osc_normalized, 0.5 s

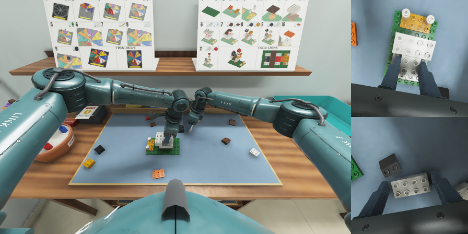R 572 -73 38, 8 24 -97, 96 -28 0, 73. L 451 42 81, 1 26 -96, 100 -1 0, 30. Base. Head 0 42. Camera 113 0 511, 74 0 -67, 0 -100 0

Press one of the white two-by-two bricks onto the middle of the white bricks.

[0.000, -0.001, -0.041, 0.000, 0.000, 0.000, 0.39, 0.000, 0.000, 0.000, 0.000, 0.000, 0.000, 0.25, 0.000, 0.000, 0.000, 0.000, 0.000]
